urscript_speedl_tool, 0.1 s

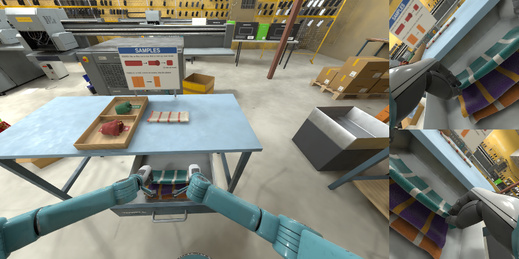R -5 618 316, 0 99 12, -3 -12 99, 1, tips 17 35 125, 22 52 126, 8 51 126. L -220 619 310, 0 99 12, 3 12 -99, 2, tips 14 -34 125, 22 -51 126, 6 -50 126. Base. Head 0 42. Camera 1383, 0 67 74, 100 0 0

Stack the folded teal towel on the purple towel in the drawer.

speedl(in_tool([0.004, -0.035, 0.033, 0.18, 0.02, 0.00]), a=5) # right
rq_move(255) # right
set_thumb([0.000, 0.000, 0.000]) # right
set_index([0.000, 0.000, 0.000]) # right
set_middle([0.000, 0.000, 0.000]) # right
speedl(in_tool([-0.002, 0.034, 0.031, -0.17, 0.00, 0.00]), a=5) # left
rq_move(255) # left
set_thumb([0.000, 0.000, 0.000]) # left
set_index([-0.005, 0.010, -0.002]) # left
set_middle([0.000, 0.000, 0.000]) # left
set_base([0.000, 0.000, 0.00])
set_head([0.00, 0.00])
